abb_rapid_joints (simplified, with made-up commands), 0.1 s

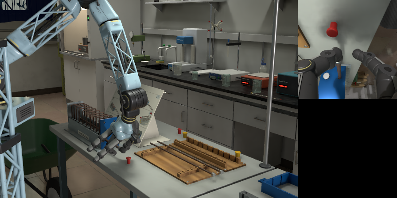R joints 60 46 -25 120 56 51 97, 236 -458 51, 33 31 -89, -69 73 0, 20, tips 0 -23 176, 30 125 157, 0 20 178, -30 125 157. Torso joints 609. Base. Camera -1213 -828 621, 96 16 -23, 16 -99 0
MoveAbsJ [60.3,46.4,-25.0,119.7,55.9,51.0,96.6], v10, fine, tool0;
g_MoveTo 20.1;
Set_thumb [0.0,-22.9,175.8];
Set_index [30.3,124.6,156.9];
Set_middle [0.0,20.5,178.1];
Set_ring [-30.3,124.8,156.7];
Set_torso [608.7];
Set_base [0.0,0.0,0.0];

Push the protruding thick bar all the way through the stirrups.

MoveAbsJ [57.8,45.1,-23.6,122.3,58.1,48.8,97.4], v300, fine, tool0;
Set_thumb [0.0,-23.2,175.8];
Set_index [30.3,125.7,156.7];
Set_middle [0.0,20.1,178.2];
Set_ring [-30.3,124.9,156.6];
